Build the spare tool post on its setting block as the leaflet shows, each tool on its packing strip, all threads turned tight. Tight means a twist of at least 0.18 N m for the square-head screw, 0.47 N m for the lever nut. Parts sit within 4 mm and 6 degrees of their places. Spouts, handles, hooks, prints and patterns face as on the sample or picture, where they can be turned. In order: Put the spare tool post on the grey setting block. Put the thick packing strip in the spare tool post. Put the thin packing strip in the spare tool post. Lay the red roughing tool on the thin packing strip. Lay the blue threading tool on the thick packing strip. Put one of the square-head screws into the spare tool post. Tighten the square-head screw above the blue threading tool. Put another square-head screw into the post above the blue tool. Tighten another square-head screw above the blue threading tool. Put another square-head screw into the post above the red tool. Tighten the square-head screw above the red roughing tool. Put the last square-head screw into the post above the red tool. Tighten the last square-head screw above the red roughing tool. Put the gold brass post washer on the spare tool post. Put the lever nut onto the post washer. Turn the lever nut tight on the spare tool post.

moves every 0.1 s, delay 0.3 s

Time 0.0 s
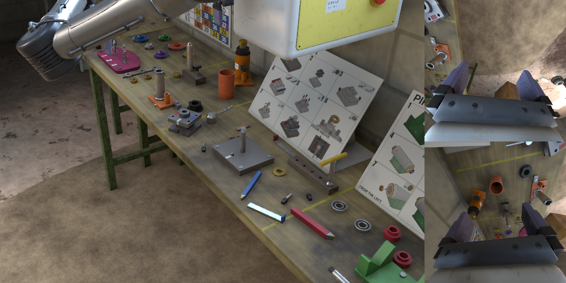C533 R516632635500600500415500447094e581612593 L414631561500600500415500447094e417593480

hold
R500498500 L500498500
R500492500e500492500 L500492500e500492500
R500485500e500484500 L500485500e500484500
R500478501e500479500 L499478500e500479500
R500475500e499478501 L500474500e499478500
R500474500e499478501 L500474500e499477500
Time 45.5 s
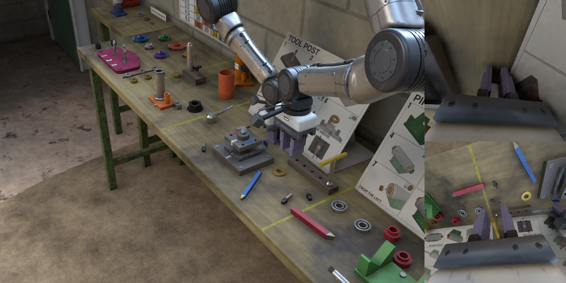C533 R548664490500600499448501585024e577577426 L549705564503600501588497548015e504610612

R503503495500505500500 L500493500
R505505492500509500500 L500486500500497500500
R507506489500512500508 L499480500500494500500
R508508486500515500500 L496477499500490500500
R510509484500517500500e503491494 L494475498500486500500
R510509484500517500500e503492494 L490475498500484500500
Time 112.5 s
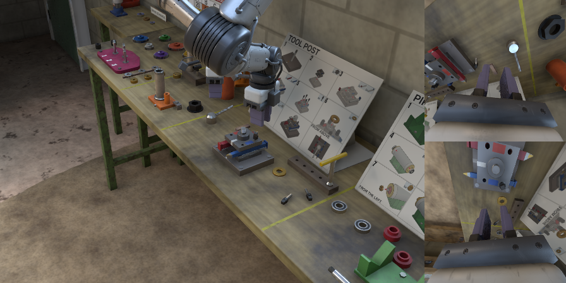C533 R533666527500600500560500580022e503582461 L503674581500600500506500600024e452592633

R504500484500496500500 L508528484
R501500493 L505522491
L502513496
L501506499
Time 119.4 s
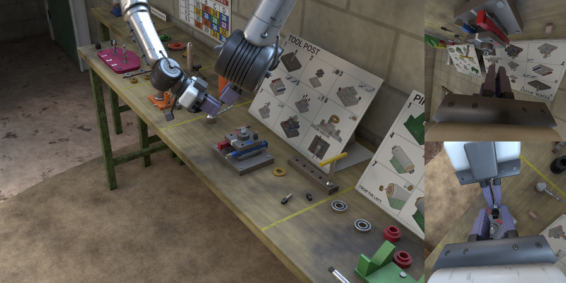C533 R509660550443582509513499599025e516596471 L504670551581557488515500599006e437590612

hold
hold
hold
hold
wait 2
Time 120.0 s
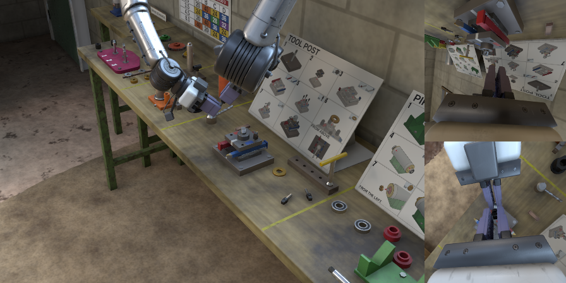C533 R509660550443582509513499599010e516596471 L504670551581557488515500599006e437590612

L500500500500500499518
hold
hold
R500499500500500500500
hold
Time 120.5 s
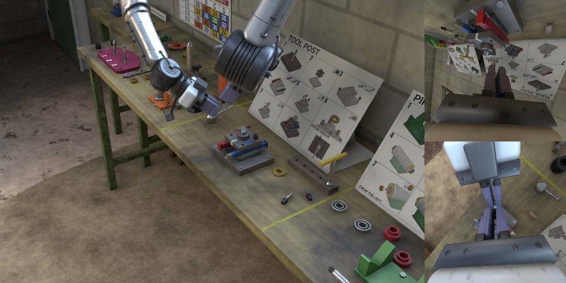C533 R509660550443582509513499599009e516596471 L504670551582557488515500599006e438590612

hold
hold
hold
L498501500
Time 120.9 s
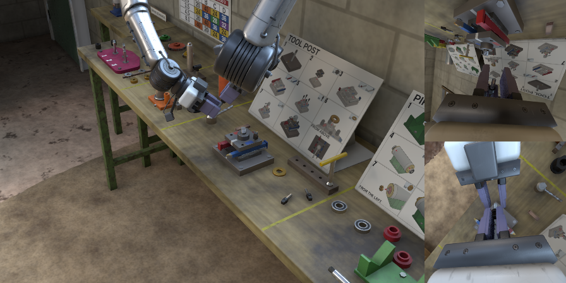C533 R509660550443582509513499599009e516596471 L504670551582556488515500599024e438590612

L494502501
L488502502500500502500
L482502504500499503500
R501501499500499499500 L481500507501499506500
R502501497500498498500 L485496510502500510500
R504502494501496496500 L491492513502500514500
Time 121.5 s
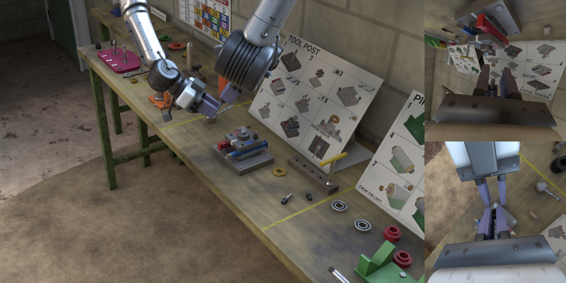C533 R509660550443582509513499599009e516596471 L500670552581558488515500599024e436589613

R506503490502492493500 L494490516502500516500
R508504487502490491500 L496490519502500517500
R510506486502488490500 L497492522502500518500
R510507486502488489500 L496494523503500518500
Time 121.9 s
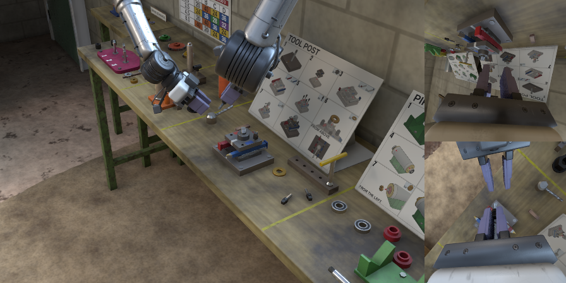C533 R510660549446584507510498599009e517596470 L495669556572568490514500599024e432584615

R510507485502488488500e515502487 L496496523503500518500
R509508485502487488500 L495497523502500519500
R510509486503487489500 L495498524502500519500
R509510488503488489500 L495498525502500518500
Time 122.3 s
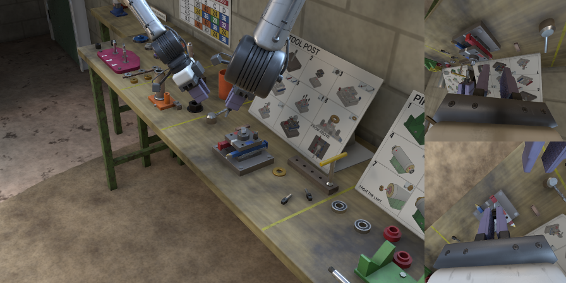C533 R514663543458591502493495600009e522597465 L493665565552585493514499599024e429579622

R508512488502488489500 L494499524502500518500
R507513490502487489500 L495499523502500517500
R507514491502487489500 L496499521502500516500
R506514493502488489500 L496499516502500513500
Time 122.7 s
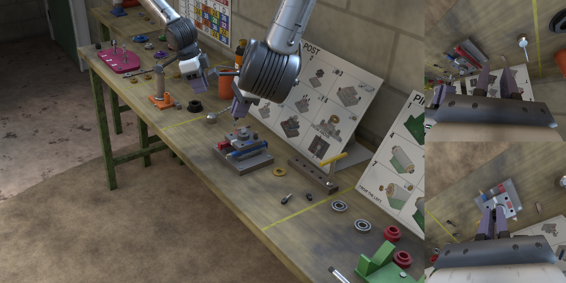C533 R518666537474597499473494596009e527597459 L491664575527596496514500599024e433579631

R505514495502489490500 L498500511501500509500
R503512497502491492500 L499500506
R502508498501494495500
R501504499501497497500 L499500500500500501500
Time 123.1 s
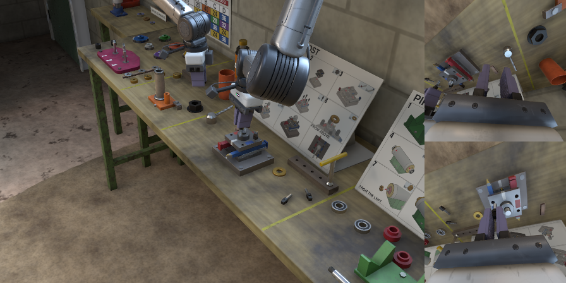C533 R521672533491600498455498589009e531598458 L489664584504600499514500599024e438579637

hold
R500500500
hold
hold
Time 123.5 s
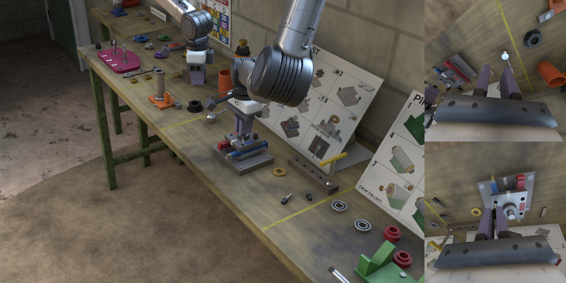C533 R521676532500600500446500584009e533598458 L489663585500600499514501599024e438579638

hold
R500502501
R500505501
R500506501
R500506500500497500500
R500504500500478500500
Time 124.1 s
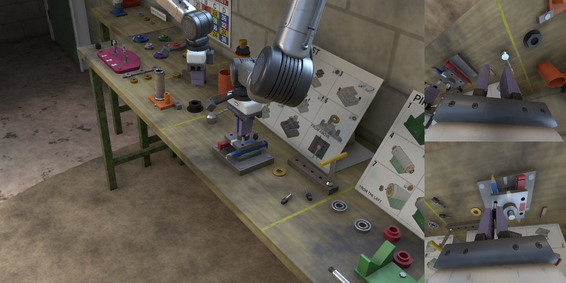C533 R521677532500600500446500584009e533598458 L489664585500600499514501599024e439579638

R500501500500458500500e534511504
R501500500500448500500
R500500500500447500500
R500500500500447500500
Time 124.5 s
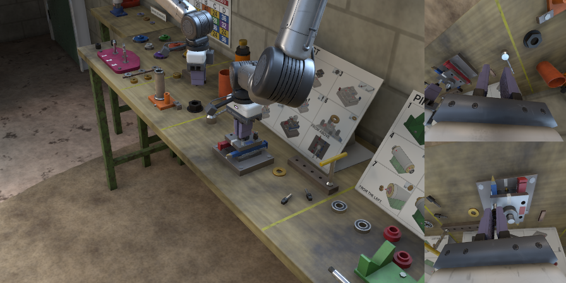C533 R521679532500600500429500571009e540601459 L489664585500600499514501599024e438579638

R500500500500447500500e538510514
R500500500500447500500
R501500500500447500500
R500500500499447500500
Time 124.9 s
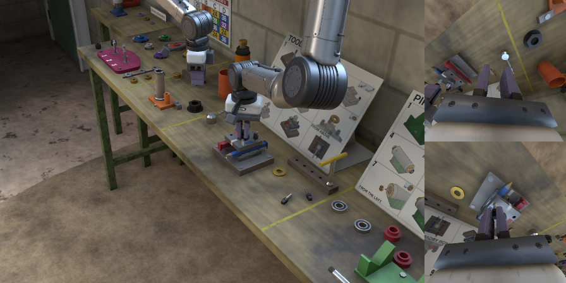C533 R521679532501600500400500509009e552605462 L489664585500600499514501599024e439579637

R500500500499447500500
R500500500500447500500e532503525
R500500500500447500500
R501500500500447500500
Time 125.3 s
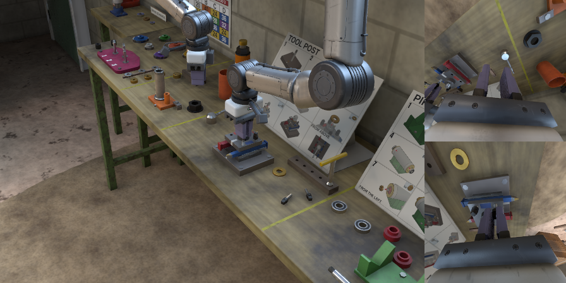C533 R521679532501600500423501436009e567608469 L489664585500600499514501599024e438579638

R500500500499447501500
R500500500499447501500
R500500500500447500500
R500500500500447500500e521496538
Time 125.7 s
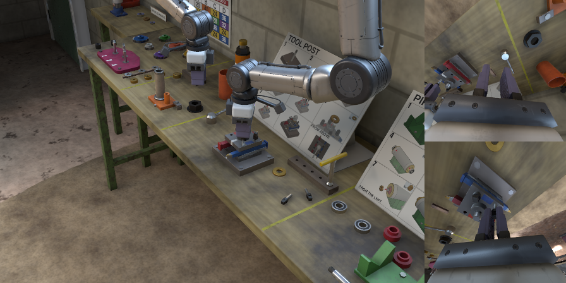C533 R521679532501600501492501400009e580609480 L489664585500600499514501599024e439579637

R500500500500447500500
R501500500500447500500e514495532
R500500499499447500500e506498514
R500500499499447500500e502500504
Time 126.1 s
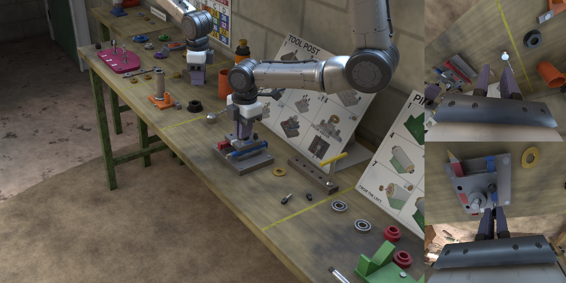C533 R521679532500600501566500425009e589608495 L489664585500600499514501599024e439579637

R500500499500451500500e500500500
R501500500500469500500e500500499
hold
hold
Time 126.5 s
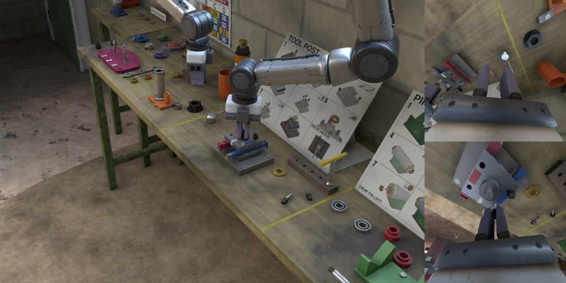C533 R521679532500600500600500494009e593607503 L489664585500600499514501599024e439579638

hold
R500503499
R500506499
R500508499
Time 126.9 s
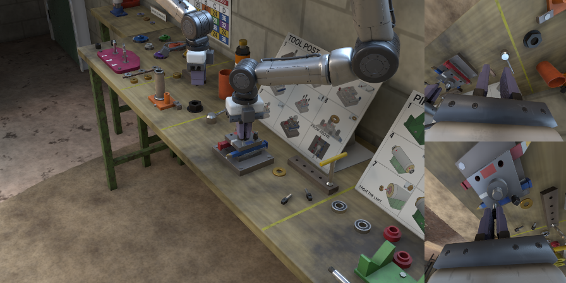C533 R521679532500600500598500521009e593607503 L489664585500600499514501599024e439579638

R501507500499503500500
R500504500499522500500
R500503500500544500500
R500503500500554500500
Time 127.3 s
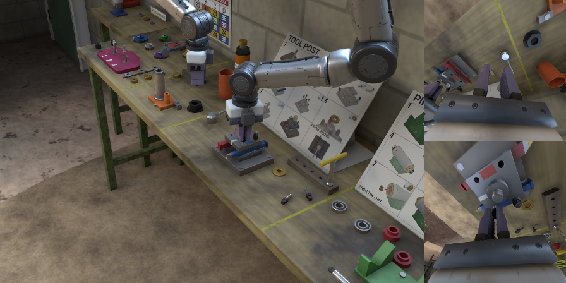C533 R521681532499600500598500521009e592607503 L489664585500600499514501599024e439579638

R500503500500556500500
R500503500500556500500
R500503500500556500500
R500503500500556500500
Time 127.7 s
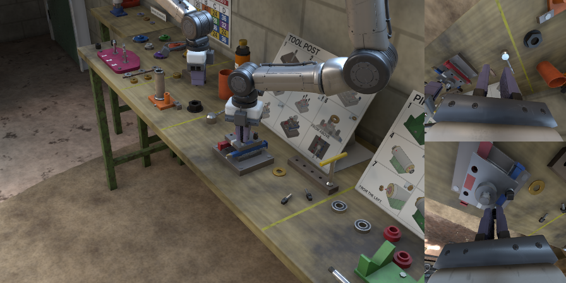C533 R521682532500600500592501460009e587608492 L489664585500600499514501599024e439579638

R500503500500556500500
R500503500500556500500
R500503500500556500500
R500503500500557500500
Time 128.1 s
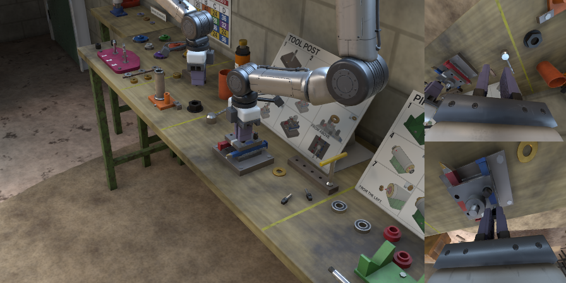C533 R521682532500600501533501406009e576609478 L489664585500600499514501599024e439579638

R500503500500557500500
R500502500500556501500
R500502500500556501500
R500502501500556500500
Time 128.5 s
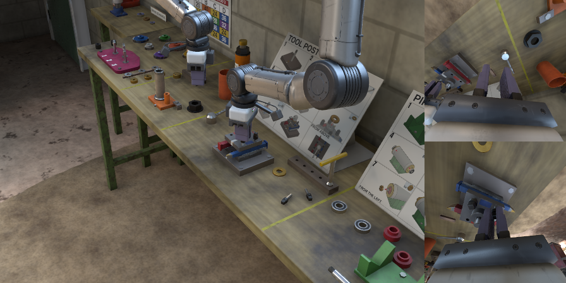C533 R521682532501600501453501412009e562607468 L489664585500600499514501599024e439579638

R500502501500556500500
R500502501500556500500e463489495
R500502501500557500500
R500502501500556501500
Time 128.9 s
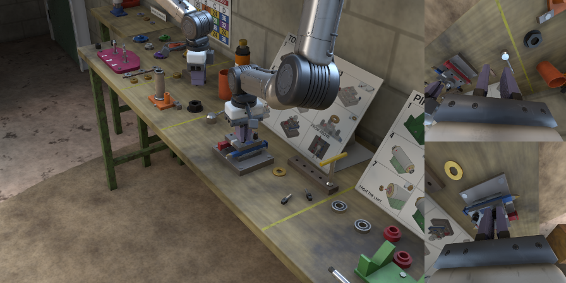C533 R521682532501600500403501474009e546604461 L489664585500600499514501599024e439579638

R500502501500556501500 L500500501
R500502501500557500500
R500502501500556500500
R500502501500556500500e461482515
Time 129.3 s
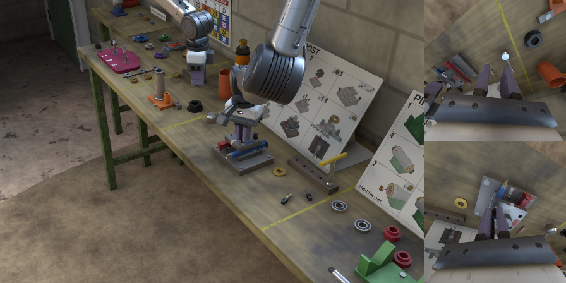C533 R521682532500600500415500553009e530598460 L489664585500600499514501599024e439579638

R500502501500557500500
R500502501500556500500
R500502501500556500500e466482526
R500502501500556500500e483491515
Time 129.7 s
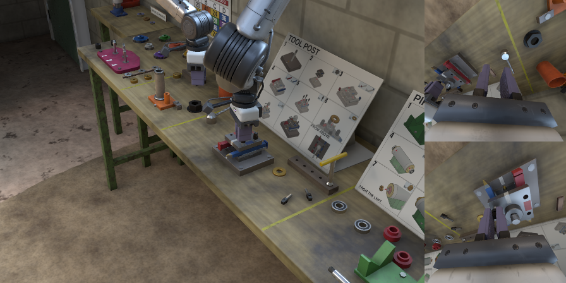C533 R521682532500600499481501598009e511591465 L489664585500600499514501599024e439579638

R500502501501553500500e498499503
R500502501501534500500e503502499
hold
hold
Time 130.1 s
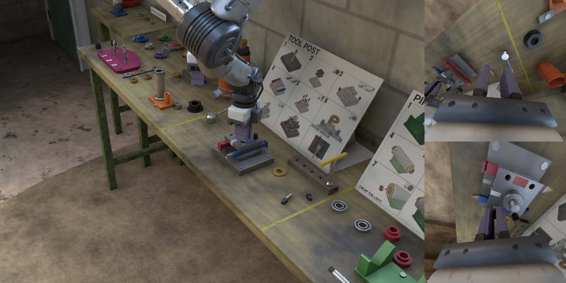C533 R521682532500600499559501581009e499584474 L489664585500600499514501599024e439579638

hold
R500502501500501500512
hold
hold
hold
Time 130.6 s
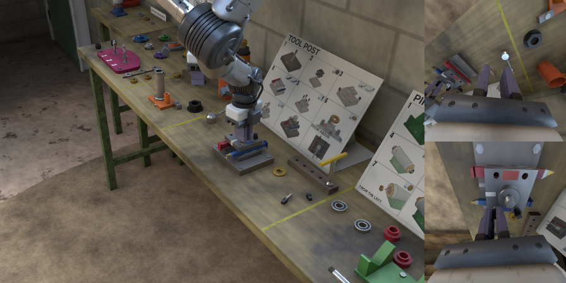C533 R521682532500600500574500568009e499584473 L489664585500600499514501599024e439579638

hold
hold
R500500500500487500500
R500500500500465500500
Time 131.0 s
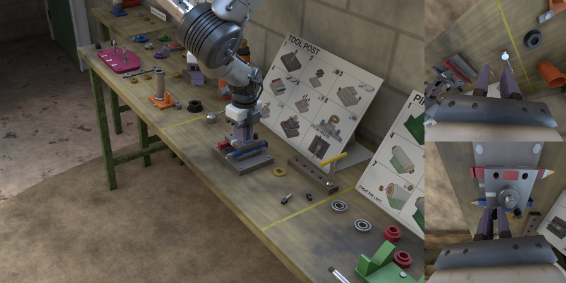C533 R521682532500600499574500567017e499584473 L489664585500600499514501599024e439579638

R501500500500450500500e537520475
R501500500500445500500
R500500499500444501500
R499500500500444501500
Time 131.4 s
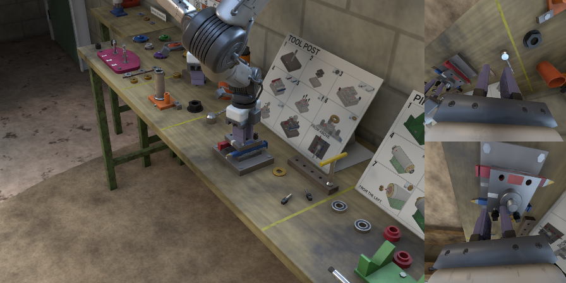C533 R521682532500600500556500583021e503586470 L489664586500600499514501599024e439579638

R500500500500444500500e545518490
R500500500500444500500
R501500499500444500500
R500500499500444501500
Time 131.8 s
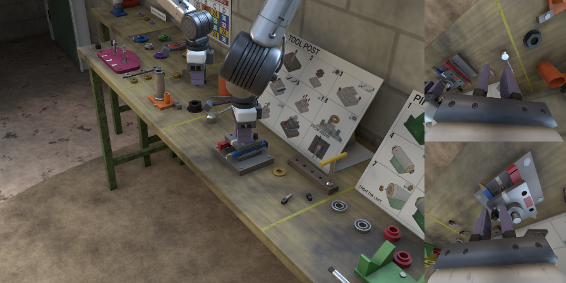C533 R521682532500600500477500597021e520595462 L489664585500600499514501599024e439579638

R500501500500445501500e543514505
R501501501500445500500
R501500500500444500500
R499499500500444500500
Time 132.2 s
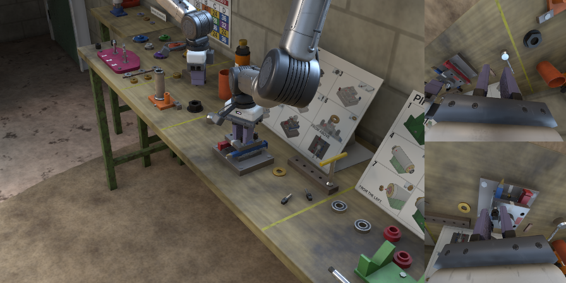C533 R521682532500600500408500539021e544603461 L489664585500600499514501599024e439579638

R500500500500445500500
R500500500500445500500
R500500500499444500500e536506522
R500500500499444500500
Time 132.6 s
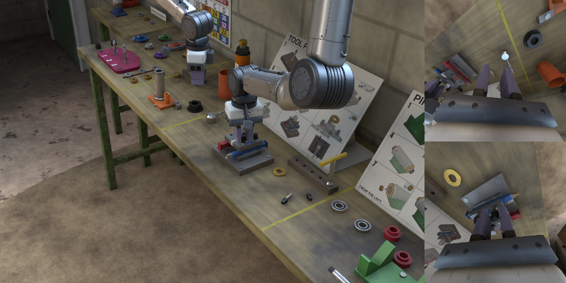C533 R521682532501600500406501467021e556606464 L489664585500600499514501599024e439579638

R501500501500444501500
R500500500500444501500
R500500500500445500500
R500500501500445500500
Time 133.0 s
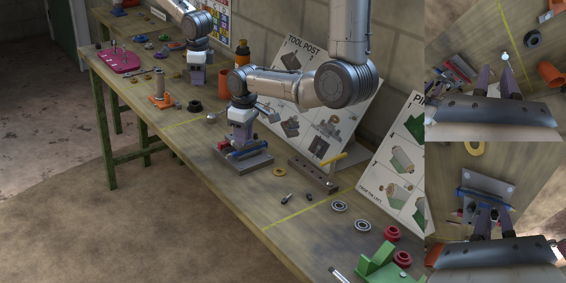C533 R521682532501600500460501408021e571609473 L489664586500600499514500599024e439579638

R500500501499457500500
R501500500499478500500
hold
hold
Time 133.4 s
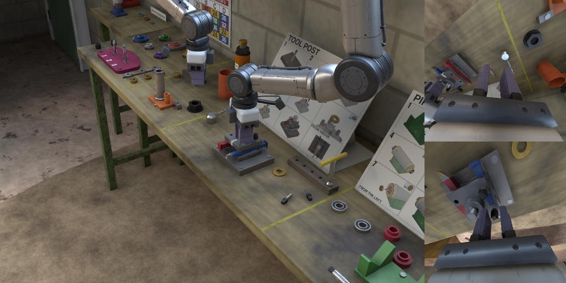C533 R521682532500600501541501409021e582609485 L489664585500600499514501599024e439579638

R500500500500501500487
hold
hold
hold
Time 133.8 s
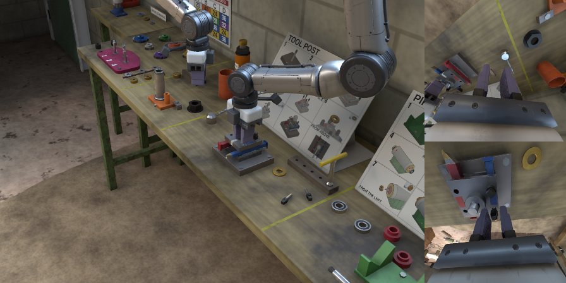C533 R521682532500600500558500419021e585609488 L489664585500600499514501599024e439579638

hold
hold
R501500499500512500500e497500495
R500500499500535500497
